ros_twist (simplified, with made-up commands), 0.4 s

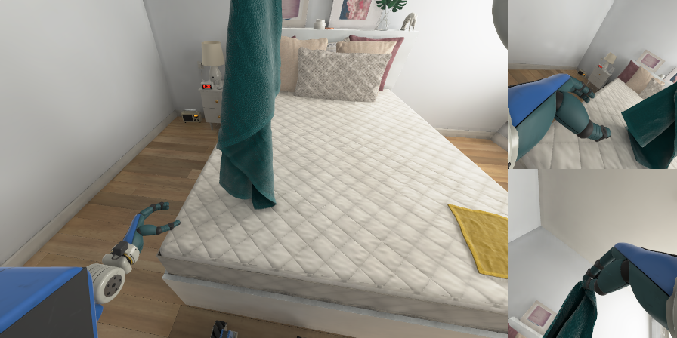R 647 106 915, 97 15 -17, 17 3 98, 0, tips 13 38 124, 21 46 124, 2 49 125. L 438 329 165, 74 -62 -26, -65 -76 0, 70, tips 15 -5 124, 21 -89 126, 4 -90 125. Base. Head 9 41. Camera 136 15 664, 74 11 -66, 15 -99 0

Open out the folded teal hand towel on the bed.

right_twist: {linear: {x: 0.000, y: 0.000, z: 0.000}, angular: {x: 0.00, y: 0.00, z: 0.00}}
right_gripper: {position: 0.000}
right_thumb: {thumb_x: 0.000, thumb_y: 0.000, thumb_z: 0.000}
right_index: {index_x: 0.000, index_y: 0.000, index_z: 0.000}
right_middle: {middle_x: 0.000, middle_y: 0.000, middle_z: 0.000}
left_twist: {linear: {x: 0.000, y: 0.000, z: 0.000}, angular: {x: 0.00, y: 0.00, z: 0.00}}
left_gripper: {position: 0.070}
left_thumb: {thumb_x: 0.000, thumb_y: 0.000, thumb_z: 0.000}
left_index: {index_x: 0.000, index_y: 0.000, index_z: 0.000}
left_middle: {middle_x: 0.000, middle_y: 0.000, middle_z: 0.000}
cmd_vel: {linear: {x: 0.000, y: 0.000}, angular: {z: 0.000}}
head: {pan: 0.00, tilt: 0.00}
